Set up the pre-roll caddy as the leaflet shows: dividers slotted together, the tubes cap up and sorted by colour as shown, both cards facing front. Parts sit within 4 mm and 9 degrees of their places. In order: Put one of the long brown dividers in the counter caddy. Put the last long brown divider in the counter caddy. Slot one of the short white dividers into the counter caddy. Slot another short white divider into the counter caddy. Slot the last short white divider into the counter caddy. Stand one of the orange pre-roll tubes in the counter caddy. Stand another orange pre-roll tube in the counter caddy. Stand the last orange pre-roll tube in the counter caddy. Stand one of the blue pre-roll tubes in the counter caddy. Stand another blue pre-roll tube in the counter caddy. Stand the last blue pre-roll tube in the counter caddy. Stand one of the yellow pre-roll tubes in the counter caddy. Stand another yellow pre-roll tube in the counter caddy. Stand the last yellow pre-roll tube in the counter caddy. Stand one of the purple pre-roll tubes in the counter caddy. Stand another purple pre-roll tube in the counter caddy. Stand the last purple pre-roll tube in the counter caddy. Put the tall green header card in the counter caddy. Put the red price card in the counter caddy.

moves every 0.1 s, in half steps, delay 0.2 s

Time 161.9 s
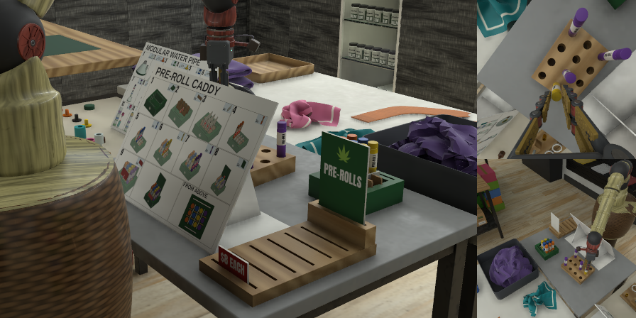C520 R491616647500600500488500401022e455485569

hold
R498494496500500500493
R498484498500500500504
R500468498
R500444498
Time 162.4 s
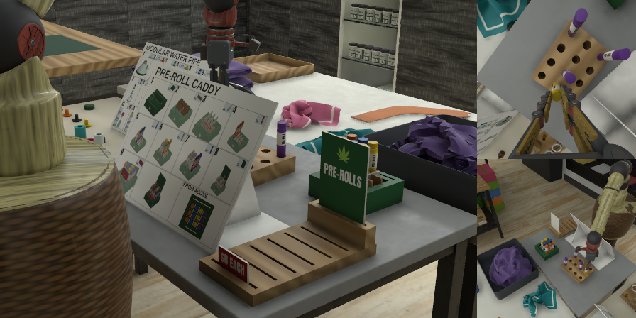C520 R491616646500600500488500401020e455485569

R498430496
R498430498
R498446496
R500466498
R500482498
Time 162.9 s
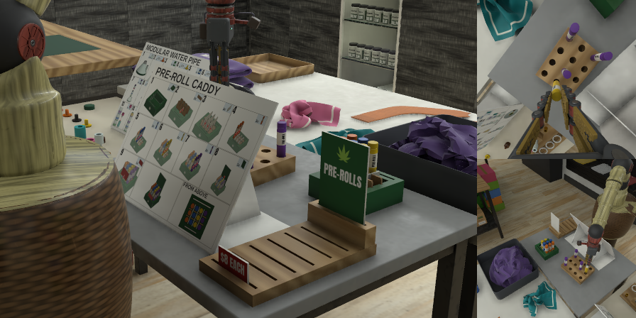C520 R491602646500600500488500401020e453478565

hold
R498494496
R498494496
R498494496
R498492496
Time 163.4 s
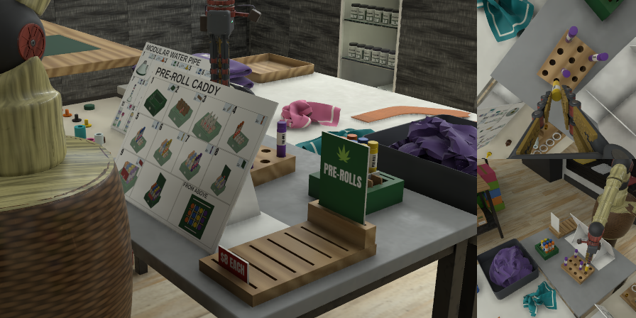C520 R492599646500600500488500401020e453476564

R500482496
R502466494
R510438486
R521420476
R539420459
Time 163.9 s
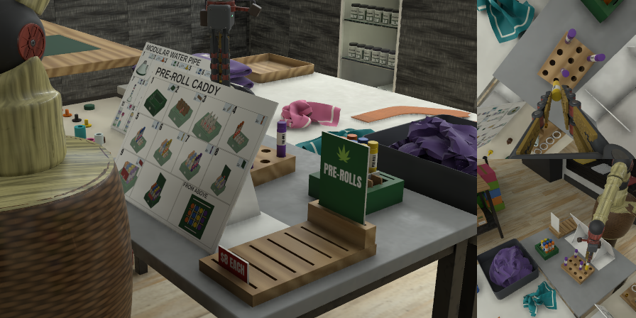C520 R492595646500600500488500401020e452475562

R557436443
R570458432
R576476428
R578490424
R578494424
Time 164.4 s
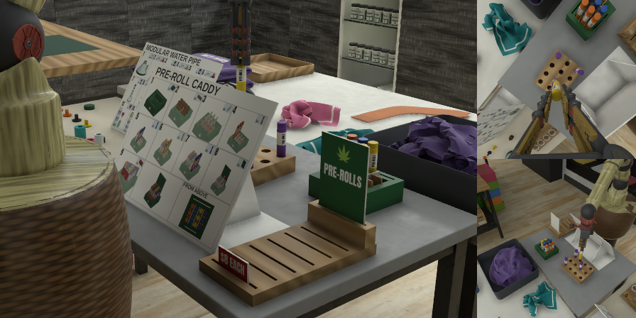C520 R506579633500600500488500401020e455466552

R576494424
R576494424
R576494422
R578494422500500500500
R578494424
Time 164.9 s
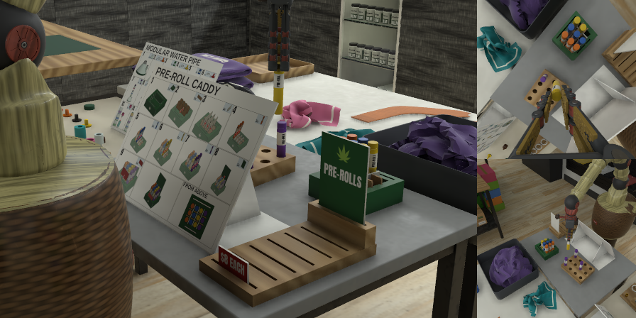C520 R527578614500600500488500401020e463463542

R578496424
R576496424
R576498424
R576508426
R572520430
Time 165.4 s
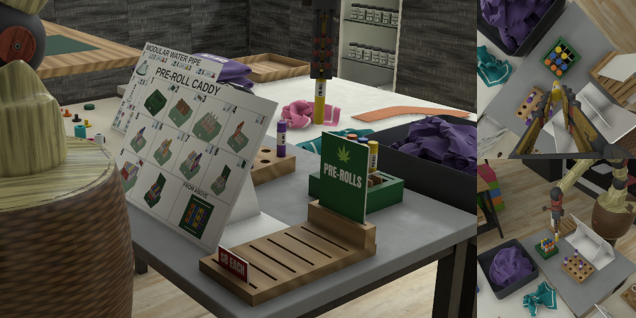C520 R548578594499600501488500401020e473464534

R553538445
R533554465
R512570482
R500574494
R496558498
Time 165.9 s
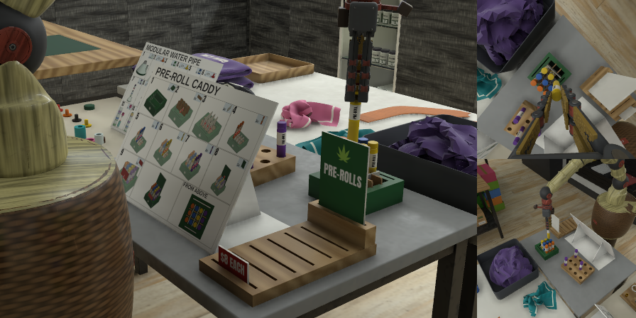C520 R562588581499600500488500401020e483469530

R498536498
R498518496
R498508496
hold
Re516506510
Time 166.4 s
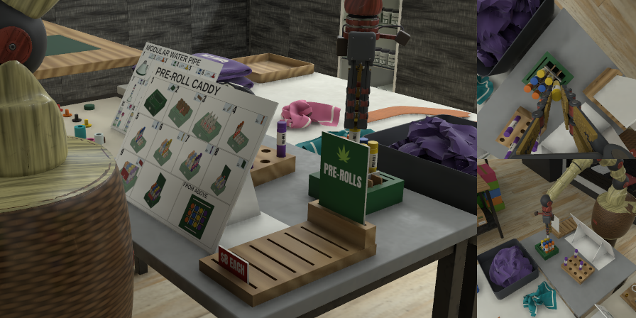C520 R562600581500600500488500401020e487475532

hold
hold
hold
hold
hold
hold
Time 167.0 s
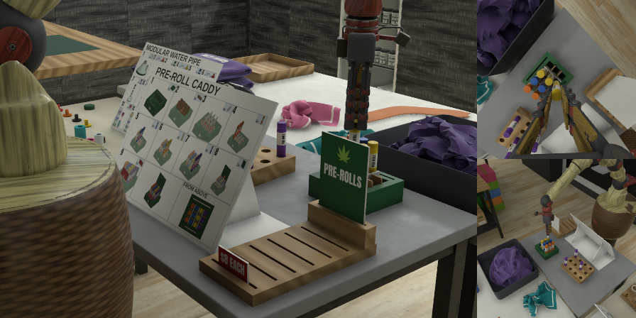C520 R562601581500600500488500401020e487475532

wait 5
R498502498
R500506500498500500500
R500512500
R500518500
R496530498
R494536496
